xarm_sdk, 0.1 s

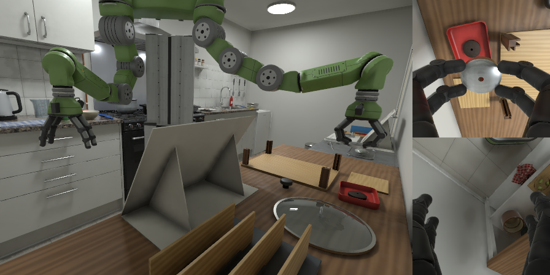R 382 -251 1001, 0 0 -100, 0 100 0, 126, tips 18 -74 147, 18 74 147, -18 74 147, -18 -74 147. L 374 712 1032, 0 0 -100, -72 -69 0, 37, tips 18 27 130, 18 -26 131, -18 -27 131, -18 26 131. Base. Camera 1051 209 1192, -98 0 -22, -1 100 4
right.set_servo_cartesian([382.2, -250.8, 1000.7, 180.0, 0.0, 180.0])
right.set_gripper_position(850)
right.move_thumb(18.4, -73.8, 146.7)
right.move_index(18.4, 73.7, 146.7)
right.move_middle(-18.4, 73.7, 146.7)
right.move_ring(-18.4, -73.6, 146.7)
left.set_servo_cartesian([373.7, 711.9, 1032.2, -179.8, 0.0, -46.1])
left.set_gripper_position(248)
left.move_thumb(18.2, 26.5, 130.5)
left.move_index(18.4, -26.3, 130.8)
left.move_middle(-18.4, -27.0, 130.6)
left.move_ring(-18.4, 26.5, 130.7)
base.move(0.0, 0.0, 0.0)

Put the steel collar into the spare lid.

right.set_servo_cartesian([383.2, -250.8, 1000.3, 180.0, 0.0, 180.0])
left.set_servo_cartesian([380.4, 706.0, 1027.8, -179.9, 0.0, -47.1])
left.set_gripper_position(150)
left.move_thumb(18.3, 12.7, 122.8)
left.move_index(18.4, -4.3, 119.8)
left.move_middle(-18.4, -5.1, 119.5)
left.move_ring(-18.4, 4.6, 119.7)
base.move(-0.2, 0.0, 0.0)
